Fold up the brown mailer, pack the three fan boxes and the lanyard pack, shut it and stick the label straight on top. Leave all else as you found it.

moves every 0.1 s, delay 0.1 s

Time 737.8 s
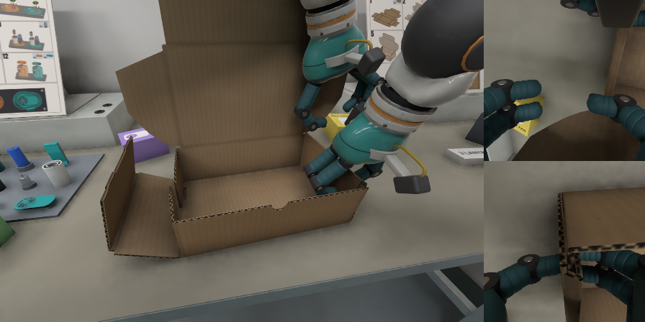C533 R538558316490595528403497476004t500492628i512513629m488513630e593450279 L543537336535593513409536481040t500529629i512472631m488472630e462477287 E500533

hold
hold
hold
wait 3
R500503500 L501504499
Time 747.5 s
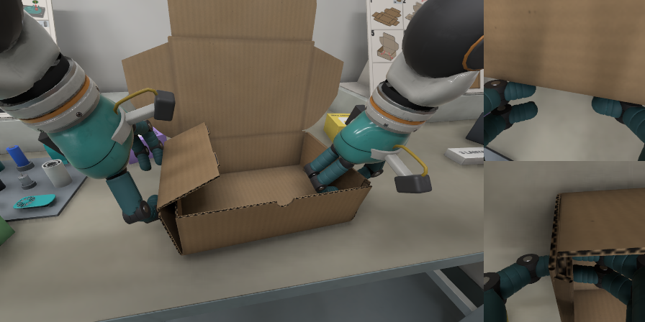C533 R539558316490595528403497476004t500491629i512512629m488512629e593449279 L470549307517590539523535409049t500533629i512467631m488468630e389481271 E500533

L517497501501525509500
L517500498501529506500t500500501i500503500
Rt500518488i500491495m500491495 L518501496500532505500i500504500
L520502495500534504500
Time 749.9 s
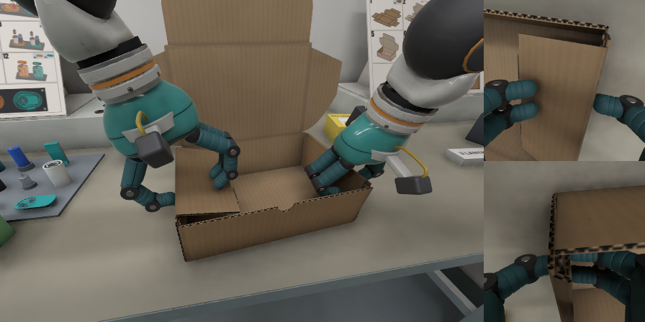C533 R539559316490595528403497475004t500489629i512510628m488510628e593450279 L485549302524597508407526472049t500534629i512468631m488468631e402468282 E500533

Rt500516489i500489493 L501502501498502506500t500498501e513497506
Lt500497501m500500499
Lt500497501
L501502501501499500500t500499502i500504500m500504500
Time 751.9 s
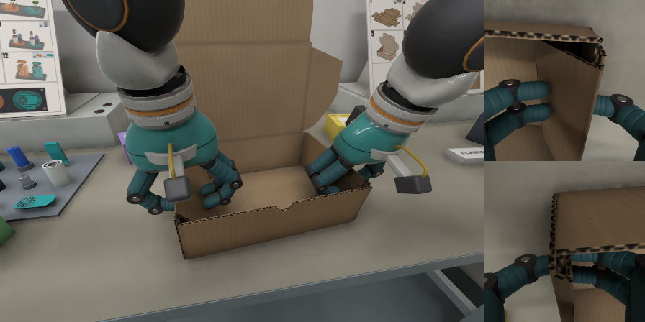C533 R539559316490595528403497476004t500489629i512510628m488510628e593449279 L482555302503598517403507477029t500526629i512479629m488481629e413466286 E500533

L499504500504500502500t500492498i500505499m500505499
L500506500504500503500t500492499i500505499m500505499
L500506500504500503500t500492499i500506499m500506498
L499507500504500502500t500491499i500506499m500506498
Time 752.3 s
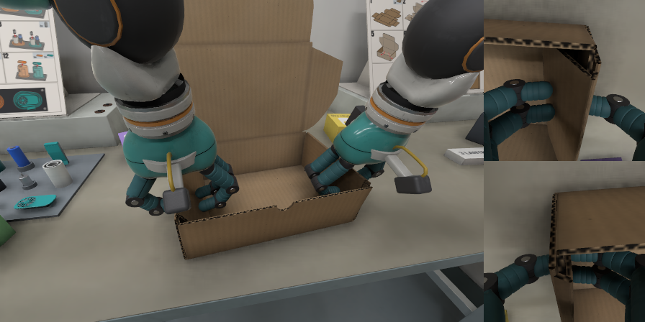C533 R539559316490595528403497476004t500489630i512510628m488510628e593450279 L482555302500598522403505477022t500523627i512482628m488485629e414467287 E500533

L499507500504500502500t500491498i500506499m500507498
L499507500t500491498i500506499
Lt500491497i500506499m500507497
Li500506499
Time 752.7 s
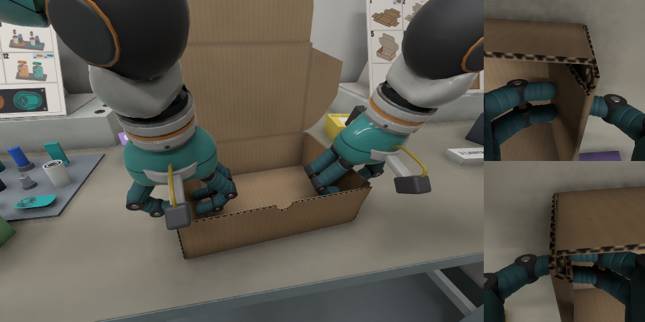C533 R539559316490595528403497476004t500489630i512510628m488510628e593450280 L481556302498596527403504477018t500521628i512484628m488487629e415468287 E500533

hold
Lt500490497m500508496
L500506500501499500500
L499507500502499501500t500490497i500507498m500508495
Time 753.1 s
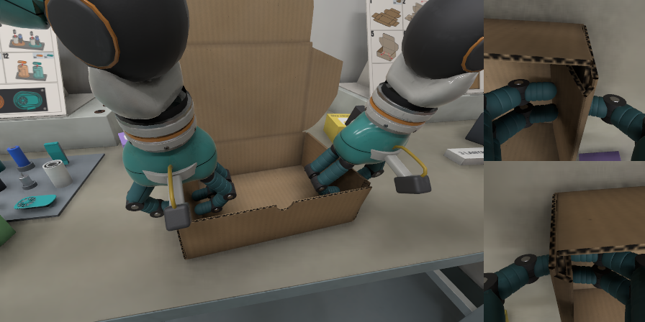C533 R539559316490595528403497476004t500489630i512510628m488510628e593450280 L481556302498596527403504477017t500520627i512485628m488487628e415468287 E500533

L499508500502500502500
L499508500502500502500t500488497i500509498m500511495
L499508500502499502500
L498508500502499503500t500487496i500508498m500511494
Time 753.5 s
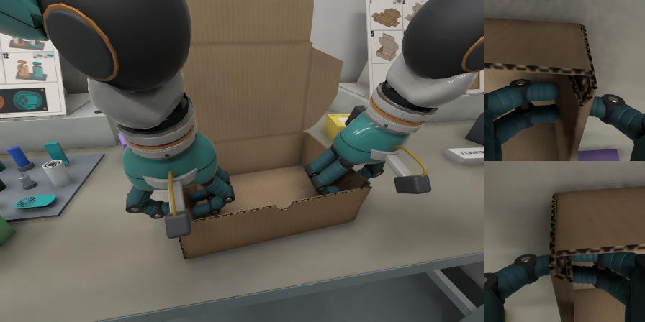C533 R539559316490595528403497476004t500489630i512510628m488510628e593450280 L481557302496595530403503477014t500519627i512487627m488488628e416468287 E500533

Rt500515491 L498508500502500503500
L499508500502500502500t500487496i500508498m500512494
hold
L500507500t500487496i500508498m500513494
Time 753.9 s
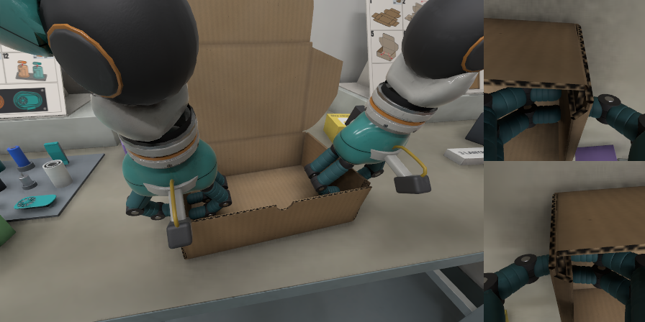C533 R539559316490595528403497476004t500489630i512510628m488510628e593450280 L480558302492594533403501476007t500515626i512491627m488491627e418469288 E500533

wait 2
Rt500512493i500490493m500491495
Rt500505498i500496498m500496499
Rt500499500i500501500m500501500 Lt500487495i500507497m500512492
Rt500498500i500502500m500502500
Rt500497500i500504500m500504500
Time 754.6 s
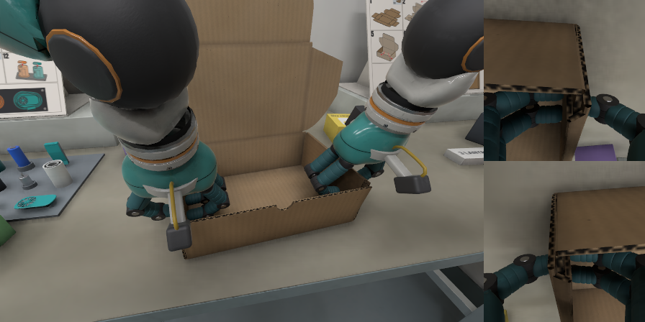C533 R538559316490595528403497476005t500488630i512510628m488510628e593450280 L479558302492594534403500476004t500514627i512493627m488493627e418469288 E500533

Rt500496500i500504500m500504500
Rt500488500i500513501m500513501
Rt500481500i500519502m500518502
Rt500487500i500520502m500513502
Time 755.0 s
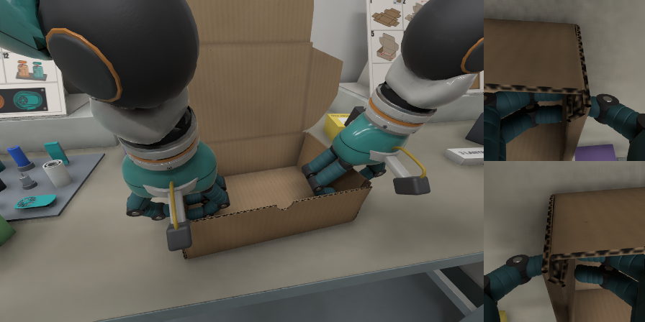C533 R538559315490595528403497476023t500479630i512519628m488519629e593450280 L479558302492594534403500476004t500514627i512493627m488493627e418469288 E500533

Rt500495500i500516501m500506501
Ri500510501
Ri500497501m500499500
Rt500501500i500492501
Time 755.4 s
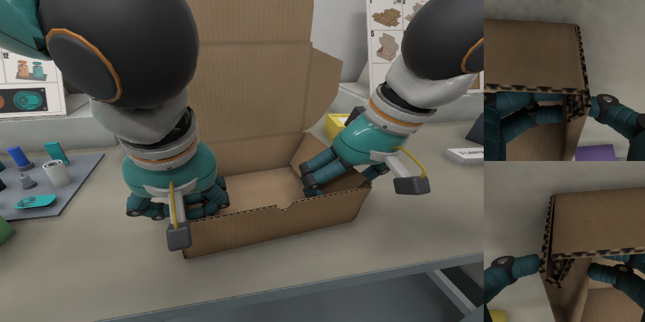C533 R538559316490595528403497476045t500470630i512537630m488529630e593450280 L479558302492594534403500476004t500514627i512493627m488493627e418469288 E500533

Ri500491500
hold
Lt500488496m500513491
R500499501i500497499
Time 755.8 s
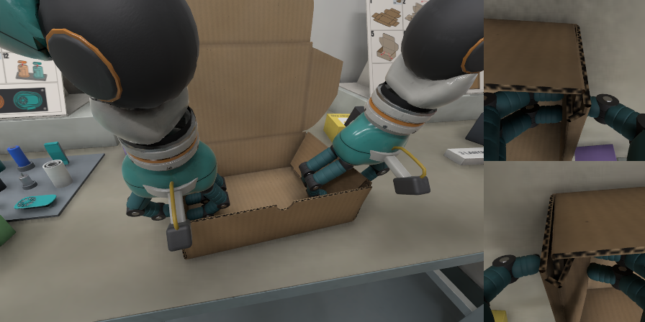C533 R538559316490595528403497476041t500471630i512530631m488528630e593450280 L479558302492594534403500476004t500514627i512493627m488493627e418469288 E500533

R500488501
R500475501
R500468501i500498500
R500467500i500498500
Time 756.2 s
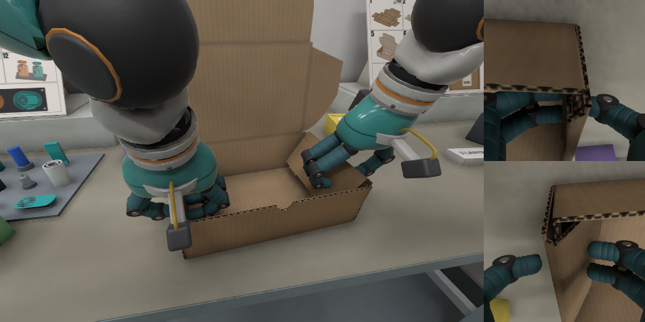C533 R538552316490595528403497476040t500471630i512528630m488528630e594446278 L479558302492594534403500476004t500514627i512493627m488493627e418469288 E500533

R494466500499500501500i500499500e499475491
R484467501498499501500i500501500
R469477501496499502500
R455489501495499503500
